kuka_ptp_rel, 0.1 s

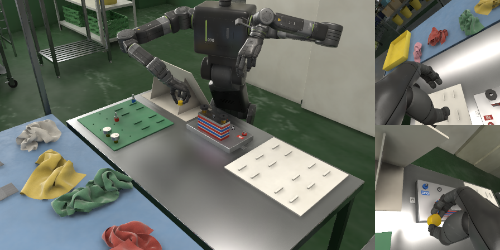R joints 74 39 -89 100 112 -70 -73, 355 -85 158, 0 0 -100, -59 81 0, 17, tips 15 31 124, 24 63 125, 6 64 125, -10 42 56, -22 41 51. L joints 102 69 -78 127 80 -81 50, 399 241 385, 0 0 -100, -98 18 0, 46, tips 15 -16 124, 24 -77 125, 6 -78 125, -10 -40 66, -22 -39 59. Torso joints 381. Base. Camera 1728 618 968, -77 -37 -52, -43 90 -2

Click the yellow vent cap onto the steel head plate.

R: PTP_REL {A1 0.46, A2 -3.74, A3 0.74, A4 -1.94, A5 0.31, A6 -0.93, A7 0.92}
R: GRIP(2.1)
L: GRIP(46.0)
